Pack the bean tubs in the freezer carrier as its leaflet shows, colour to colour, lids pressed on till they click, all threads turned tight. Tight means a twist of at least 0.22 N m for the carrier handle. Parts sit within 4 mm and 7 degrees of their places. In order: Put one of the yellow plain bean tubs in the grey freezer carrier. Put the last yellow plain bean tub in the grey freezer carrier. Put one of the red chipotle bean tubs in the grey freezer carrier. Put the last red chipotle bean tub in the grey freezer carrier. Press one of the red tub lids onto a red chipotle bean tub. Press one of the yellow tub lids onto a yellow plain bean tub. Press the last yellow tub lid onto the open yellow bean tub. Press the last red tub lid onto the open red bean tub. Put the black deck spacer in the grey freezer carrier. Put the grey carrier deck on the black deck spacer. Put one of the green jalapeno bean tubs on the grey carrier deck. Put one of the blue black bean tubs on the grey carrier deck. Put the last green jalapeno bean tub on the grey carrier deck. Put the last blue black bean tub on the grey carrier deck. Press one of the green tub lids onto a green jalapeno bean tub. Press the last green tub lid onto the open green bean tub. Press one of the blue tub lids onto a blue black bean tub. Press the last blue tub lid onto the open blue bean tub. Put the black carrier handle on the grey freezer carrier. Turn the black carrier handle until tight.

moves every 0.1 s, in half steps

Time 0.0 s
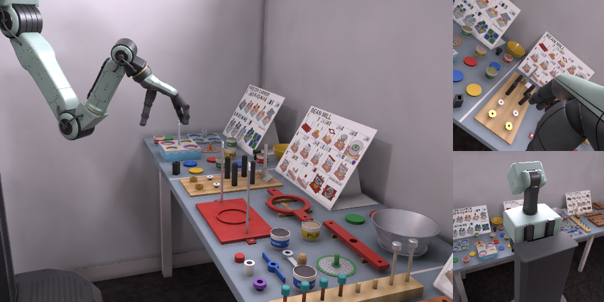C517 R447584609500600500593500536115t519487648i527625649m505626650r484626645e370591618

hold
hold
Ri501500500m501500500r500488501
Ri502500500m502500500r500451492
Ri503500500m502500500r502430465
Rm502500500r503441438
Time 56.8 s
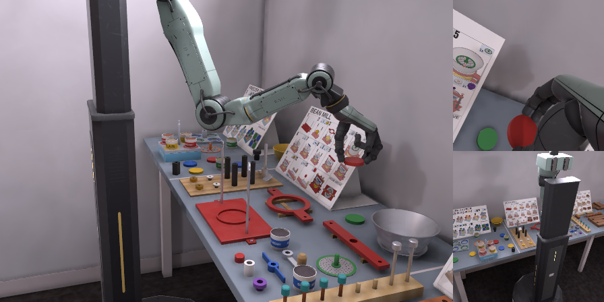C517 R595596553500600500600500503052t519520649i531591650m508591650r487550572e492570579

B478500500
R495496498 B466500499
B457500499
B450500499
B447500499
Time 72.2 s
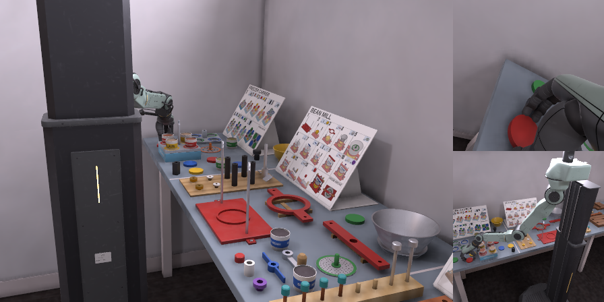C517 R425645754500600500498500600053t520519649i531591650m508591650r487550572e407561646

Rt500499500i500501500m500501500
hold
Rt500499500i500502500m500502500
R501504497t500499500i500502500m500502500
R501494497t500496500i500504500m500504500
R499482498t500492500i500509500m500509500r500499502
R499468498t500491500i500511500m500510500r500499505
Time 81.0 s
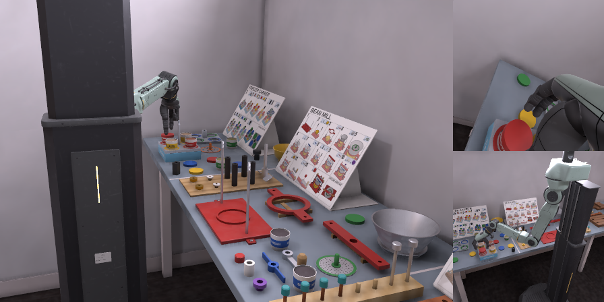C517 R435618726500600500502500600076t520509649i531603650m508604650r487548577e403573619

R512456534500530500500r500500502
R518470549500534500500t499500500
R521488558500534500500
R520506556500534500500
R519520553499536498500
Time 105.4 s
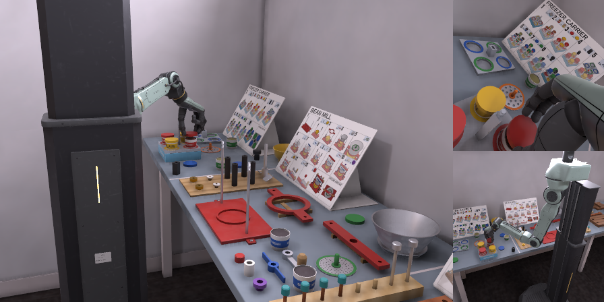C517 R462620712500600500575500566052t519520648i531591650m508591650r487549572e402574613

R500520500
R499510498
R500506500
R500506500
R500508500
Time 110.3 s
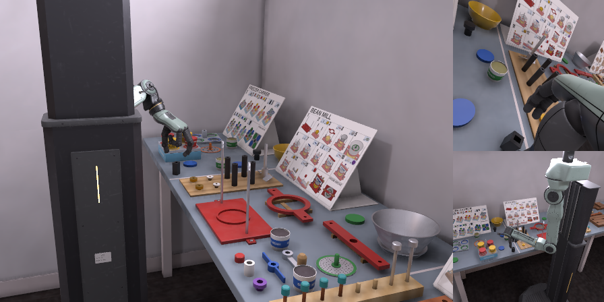C517 R452626658500600500593500463067t519513649i531599650m508599649r487548580e389577586

hold
hold
hold
R500524500t500502500i500498500m500499500
R500546500t500505500i500495500m500495500
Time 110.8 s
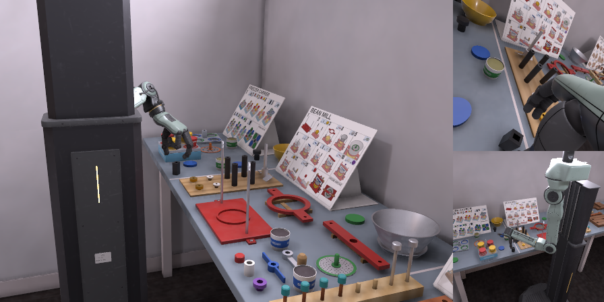C517 R452629657500600500592500461067t519513649i531599650m508599649r487548580e389577587

R500548500t500509500i500491500m500492500
R500536500t500511500i500490500m500490500
R500518500t500511500i500489500m500489500
Rt500510500i500489500m500489500
R498500501t500509500i500489500m500489500
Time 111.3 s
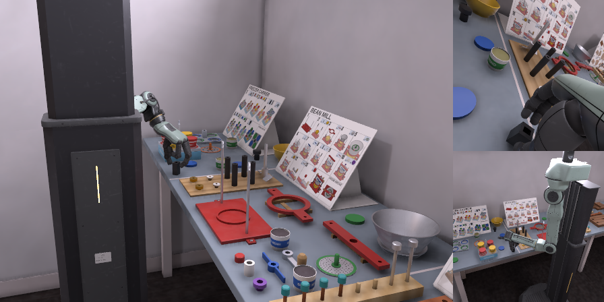C517 R452637657500600500592500461037t519528649i531584650m508584650r487548580e389577587

Rt500510500i500489500m500489500
R500500500t500510500i500489500m500489500
Rt500511500i500494500m500495500
Rt500500499i499498499m500500499
Rt501505497i499497498m500498498r500500499
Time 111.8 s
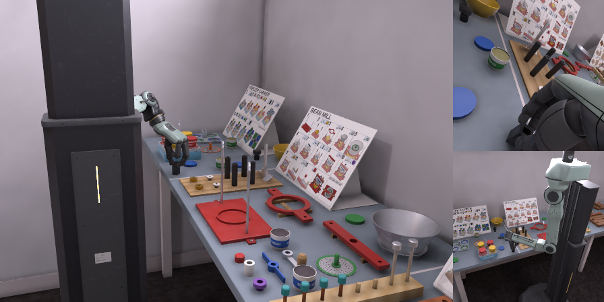C517 R452637658500600500592500461019t519536650i531574651m508574650r487548580e389577587

Rt501510497i499494498m499495498r500500496
R500498500t502513496i499494498m499494498
R500488500r500500496
R500474500500496500500t501513497i499493498m500494498r500500497
R501458497500486500500t501512497r500500497
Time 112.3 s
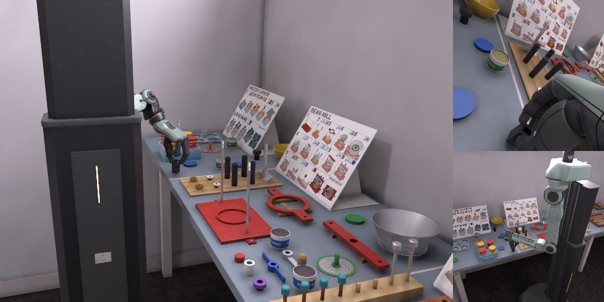C517 R452634658500600500592500462017t519537648i531573650m508573650r487548574e388577586

R504448492500478500500r500501497
R504446488500472500500
R504446488500468500500r500501497
R504446488500466500500
R504450488500466500500r500501497
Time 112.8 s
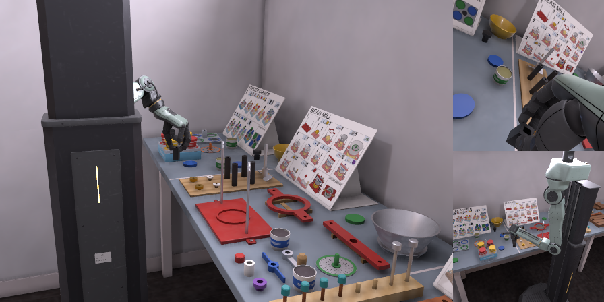C517 R453619655500600500599500488017t519537648i531573650m508573650r487550570e384575578

R504450488500468500500
R505448490501468497500
R505448490500468500500r500501499
R504446488500468500500
R504446488500470500500
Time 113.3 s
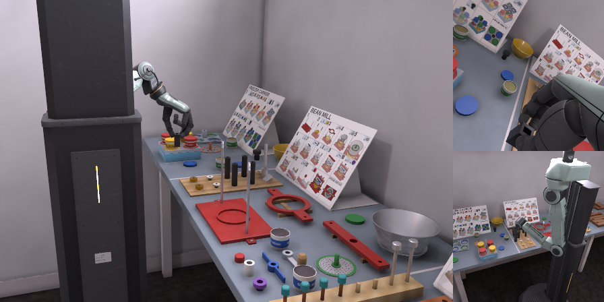C517 R454605652500600500598500520017t519537648i531573650m508573650r487551568e378574575

R505452490500476500500
R504472494500486500500
R501492497
R500500500
hold
hold
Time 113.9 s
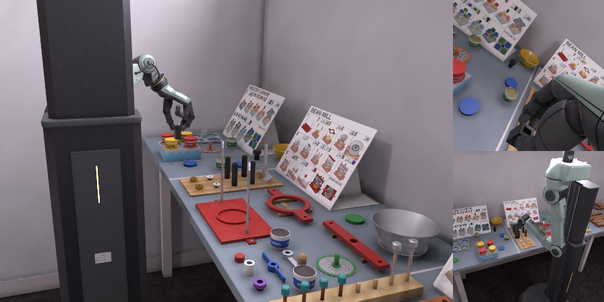C517 R455598650500600500595500531017t519537648i531573650m508573650r487551568e377574576

B506500501
B516500501
B526500502
B536500502
B544500503
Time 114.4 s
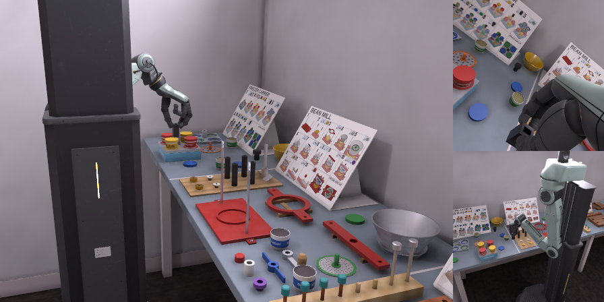C517 R451598660500600500595500531017t519537648i531573650m508573650r487551568e373574586

B551500503
B555500504
B557500504
B557500504
B555500504
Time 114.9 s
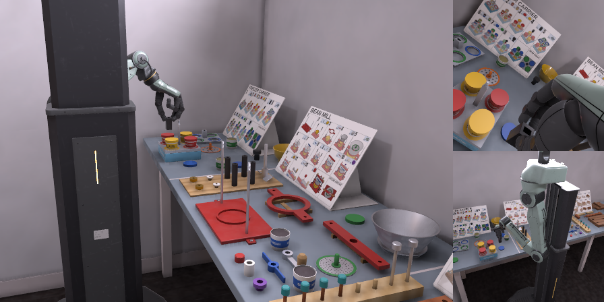C517 R441598690500600500595500533017t519537648i531573650m508573650r487551568e364574614

B550500503
B544500503
B536500502
B526500502
B516500501
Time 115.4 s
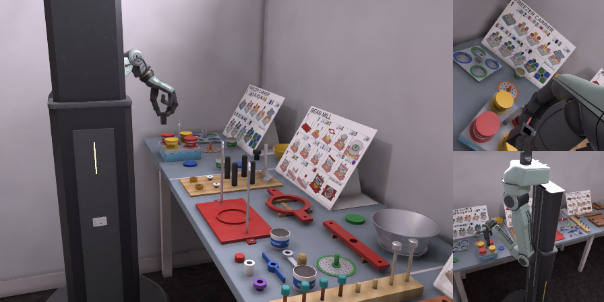C517 R432598712500600500594500534017t519537648i531573650m508573650r487551568e357574635

hold
hold
hold
hold
hold
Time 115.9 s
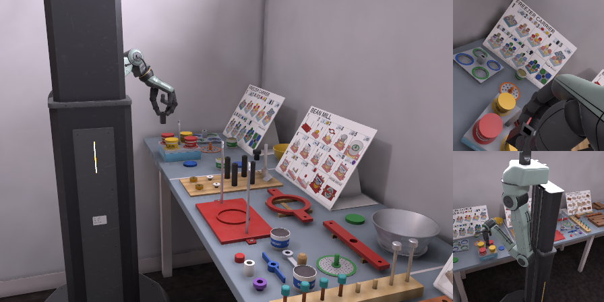C517 R432598712500600500594500534017t519537648i531573650m508573650r487551568e356574636

R513496508
R529490511
R542484515
R547482519
R550482520
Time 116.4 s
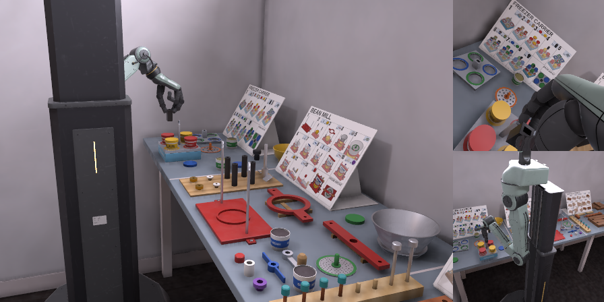C517 R440595716500600500594500534017t519537648i531573650m508573650r487551568e362576644

R545484518
R535492513
R524500508
R512502504
hold
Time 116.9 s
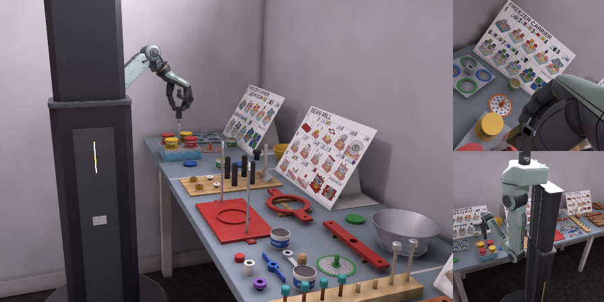C517 R449594719500600500594500534017t519537648i531573650m508573650r487551568e368577652

hold
hold
R498506501499502496500
R497512499500502494500
R497514499501500496500
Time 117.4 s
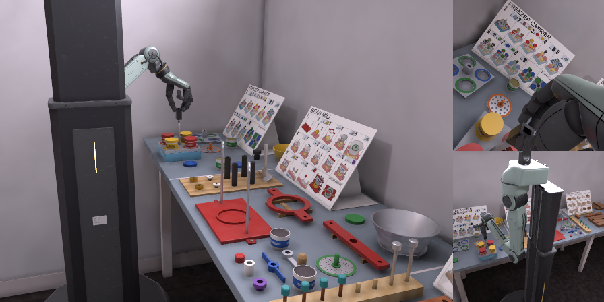C517 R449595719502600499594498533017t519537648i531573650m508573650r487551568e366577650

R498514501
R500516500
R500516500
R500516500
R500514500
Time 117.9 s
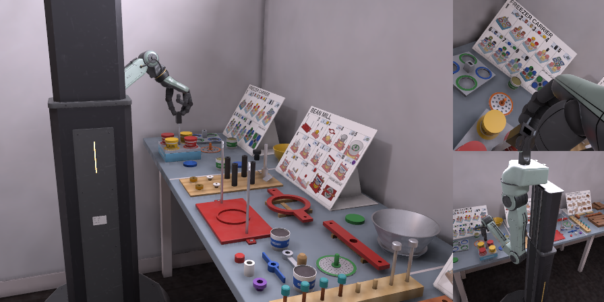C517 R448599719503600500594498533017t519537648i531573650m508573650r487551568e365577648

R500508500
hold
hold
hold
R500520500
R500542500
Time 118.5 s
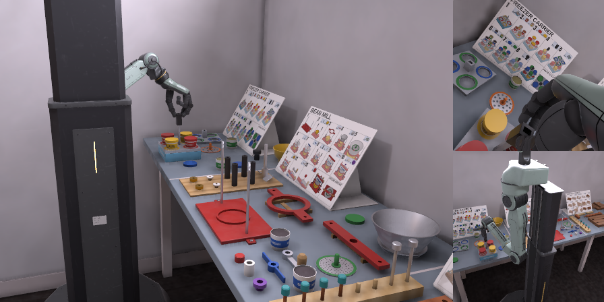C517 R449602719503600500594498533017t519537648i531573650m508573650r487551568e364576647

R500558500
R499568498
R500570500
R500562500
R498546501
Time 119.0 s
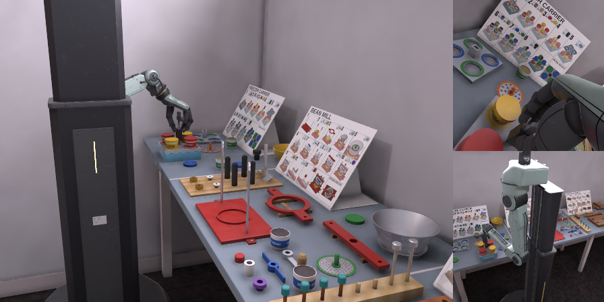C517 R449620719503600499594498533017t519537648i531573650m508573650r487551568e361576644

R498532501
R500516500
Rt502512497m500493497
hold
hold
Rt501506499i499497499m499497499
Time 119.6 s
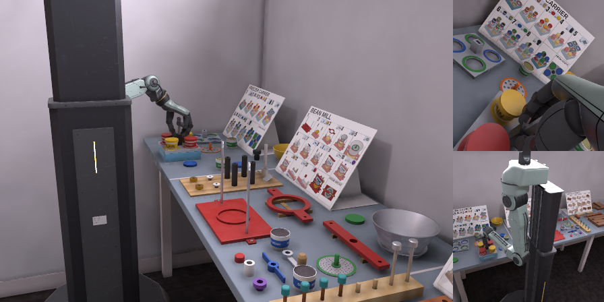C517 R449624719503600500594497533017t519537648i531573650m509573650r487551568e360576644

R498498501t499500500i500500501m499500500
Rt500499500i500501500m500501500
hold
R500500500t500499499i500501499m500501499
R500498500t500499500m500501500
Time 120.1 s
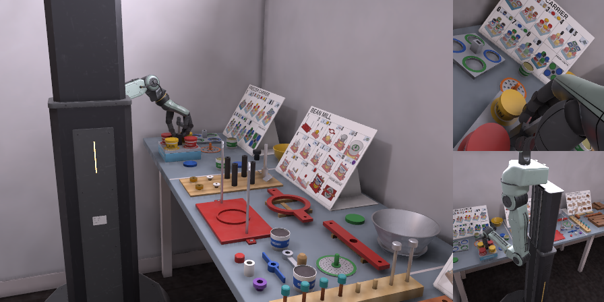C517 R448624719503600500594497533021t519535648i531575650m508575650r487551568e360576644

R500484500t500495500i500506500m500505500r500500501
R501472504t500492500i500510500m500509500r500498506
R507470521t500490500i500512500m500511500r500499506
R514476539498502501500t500489500i500511500m500511500r500499507
R523490564499504503500t501489500i500511500m500511500r500499506
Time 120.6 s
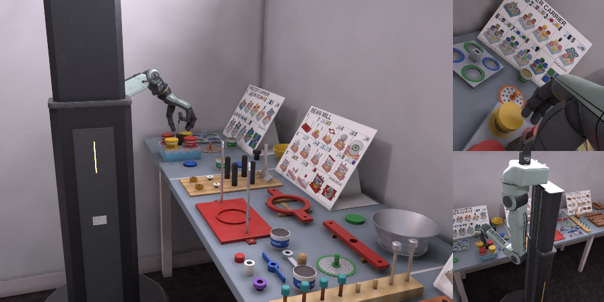C517 R451618725503600499595498532048t519522648i531589650m508589650r487550575e364576647

R533504584m500508500r500499505
R535510596500502500500m500505500r500499503
R535510598500504500500t500499500
R535508596501504502500
R535508596503504501500
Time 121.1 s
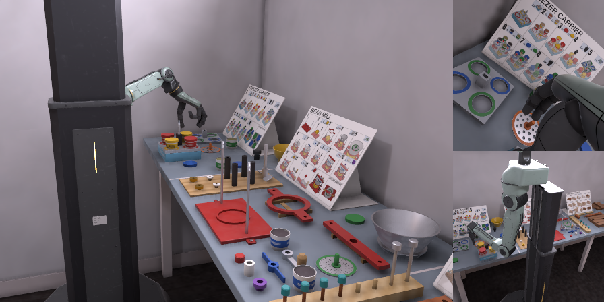C517 R460620751501600499596499529060t520516648i531595650m508596650r487548579e380575668

R535508596502504499500
R535510596502504499500
R535510598502504499500
R535508596502504499500
R532508588502504499500
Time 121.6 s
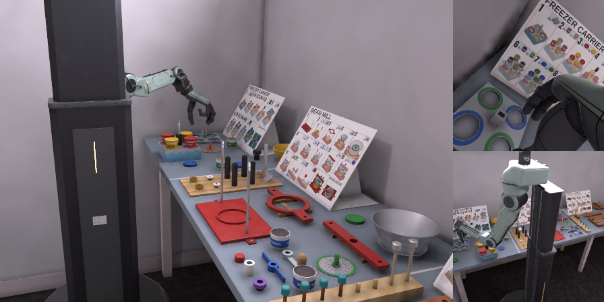C517 R470623778500600499597500525060t520517648i531595650m508596650r487548579e394567692

R528514577
R519526553503502501500
R510534528
R503524509
hold
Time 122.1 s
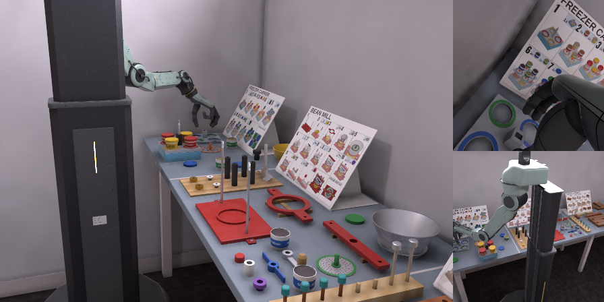C517 R473629788500600499597501523060t520517648i531595650m508596650r487548579e401558705

hold
hold
hold
R502524499t500504500i500496500m500497500
R502546499t500508500i500493500m500493500
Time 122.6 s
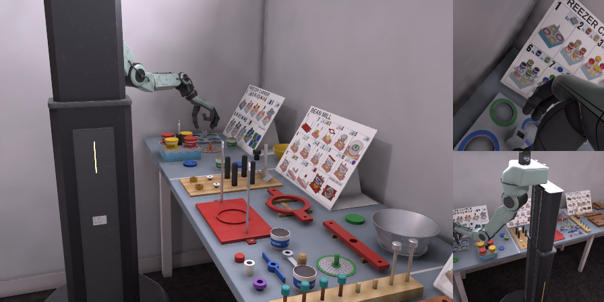C517 R474633788500600500597500523056t520518648i531593650m508594650r487548579e401558705

R502548499t500510500i500490500m500490500
R500536500t500511500i499489500m500489500
R499520498t500510500i499489500m500489500
Rt500509500i500489500m500489500
Rt500509500i500489500m500489500
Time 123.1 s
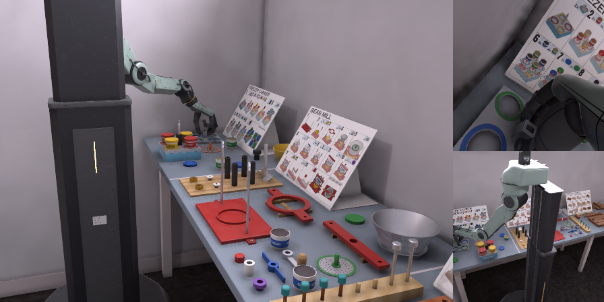C517 R474639788500600500597500523023t520534649i531576650m508577650r487548579e402556707

Rt500509500i500495500m500493500
Ri500500499m500495500
Rt501509497i499494498m499495497r500500499
Rt502520493i498488496m499490495r500500497
Rt503529488i497483494m499485492r500500496
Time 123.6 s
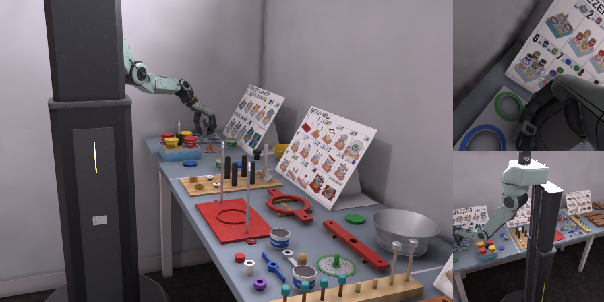C517 R474639788500600500597500523017t520537648i531573650m508573650r487548577e402556706

hold
Rt503530488i498483494m499485493r500500497
Rt503530489r500500497
R500496500r500500497
R500484500i497484495r500501497
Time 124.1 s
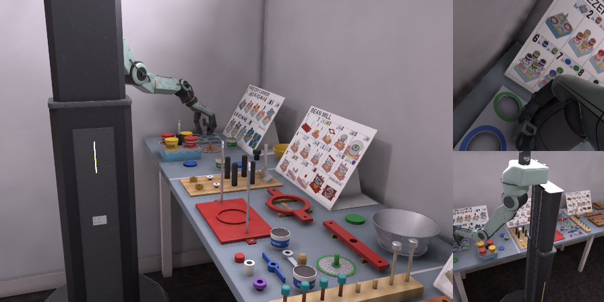C517 R474639788500600500597500523016t520537648i531572650m508572649r487548572e402556706

R500466500
R499446498r500501497
R499432492
R500422481500498500500
R498416471i497484494r500501498
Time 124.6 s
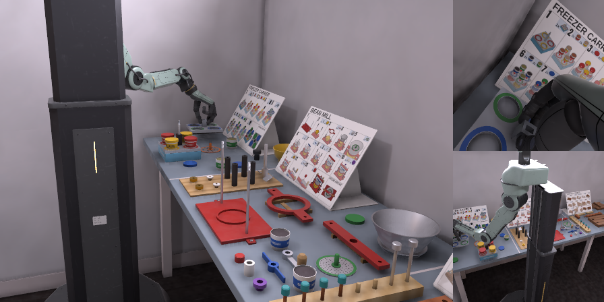C517 R473622785500600500597500524016t519537648i531572650m508572649r487550569e400560701

R499418456498496501500
R499422443498496501500
R496432429
R496442418498496501500
R491450412
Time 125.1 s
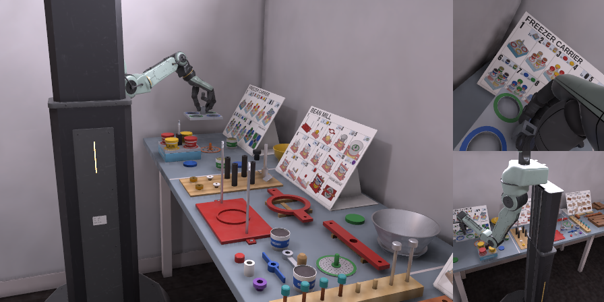C517 R472603767501600500596499527016t519537648i530572650m508572649r487551567e395567689

R488456409498496501500
R479464408
R472470406498498501500
R462478407498496501500
R455484410
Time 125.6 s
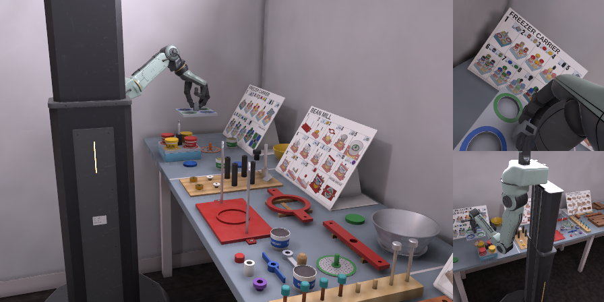C517 R465595742501600500595499530016t519537648i530572650m508572649r487551567e386574672

R447492413499498503500
R443498419499498503500
R446500426498498501500
R453500436498498501500
R466506453498498501500
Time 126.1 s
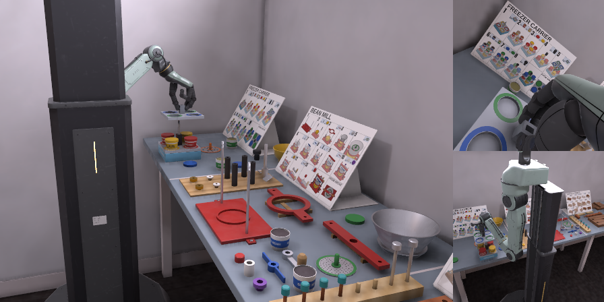C517 R451594722501600500595499532016t519537648i530572650m508572649r487551567e371577655

R478512468
R488510483
hold
hold
R500506500504500501500
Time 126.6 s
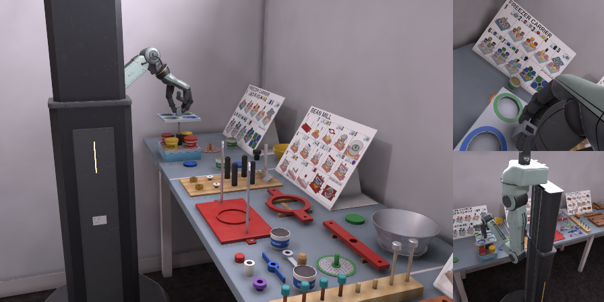C517 R449596719500600500594499533016t519537648i530572650m508572649r487551567e366577650

R500512500508500499500
R499514498506500500500
R499514498
R502514499
R500514500
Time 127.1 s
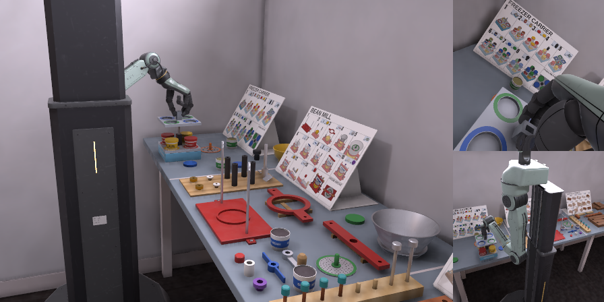C517 R449600719500600504594498533016t519537648i530572650m508572649r487551567e364576648

R500514500
R500512500
R499506498
hold
hold
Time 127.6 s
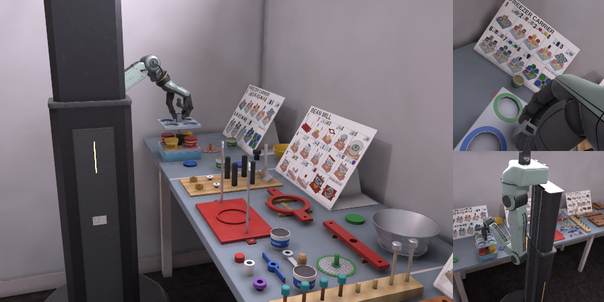C517 R449603719500600504594498533016t519537648i530572650m508572649r487551567e363576647

hold
R500514500
R500530500t505530488m499486494r500501500
R500538500
R500538500
R500532500
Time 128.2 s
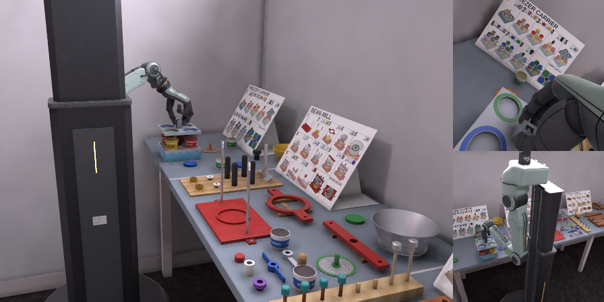C517 R449611719500600504594499533016t520537648i530572650m508572650r487552567e361576645

R500522500
R497510499
hold
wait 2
R500500500t502516495i499491497m499493497
Rt501500500i500499500m500499500
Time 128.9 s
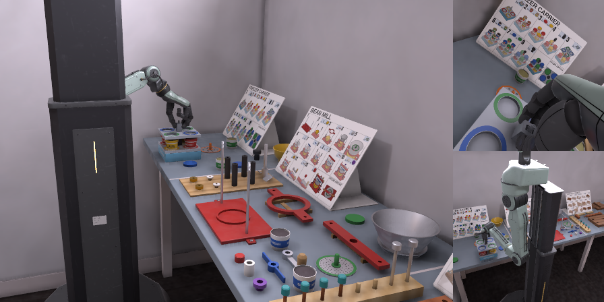C517 R449614719501600504594498533017t520537648i531572650m508572650r487552567e360576645

Rt500499500i500501500m500501500
R500500500
Ri500501500m500501500
R500498500t500500499i500501500m500501500
R500484500t500496500i500505500m500505500r500500501
R503468501500498500500t500492500i499511499m500510499r500498506
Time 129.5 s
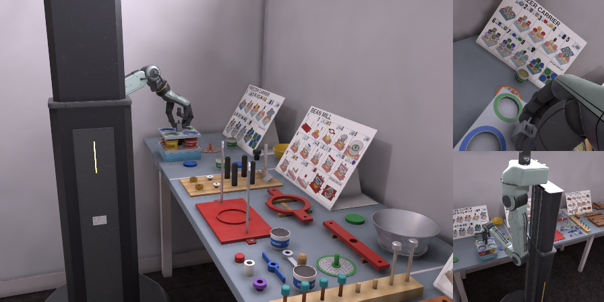C517 R449612719500600504594498533022t520534648i531575651m508576650r487552568e361576645

R506452504500494500500t500489501i500512500m500511500r500497508
R516442509500488500500t500489501i500511500m500511500r500497508
R541442526498484501500t500490500i500510500m500510500r500499506
R567452539498480501500t500490500i500510500m500510500r500500504
R584468548498478501500t500489500i500510500m500511500
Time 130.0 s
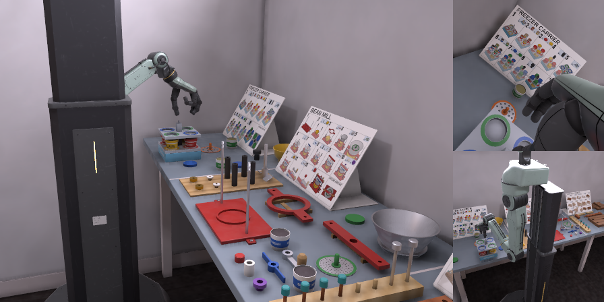C517 R457598724500600503590498544056t520518649i530593650m508593650r487548578e372577655

R591480552497476499500t500489500i500510500m500511500
R591492552499474498500t500489500i500511500m500511500r500500501
R589500553499474498500t500491500i500510500m500510500
R589514553499474498500t500495500m500506500
R589526553499474498500
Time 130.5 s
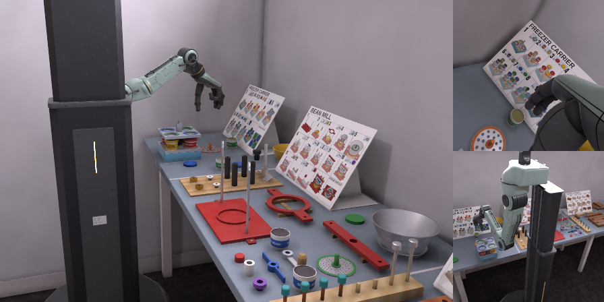C517 R482597739500600501576500565087t519503649i530609650m508609650r487548580e396572671

R584536548500476500500
R575542543501476497500
R565550538501478497500
R554556532501480497500
R546564528501482497500
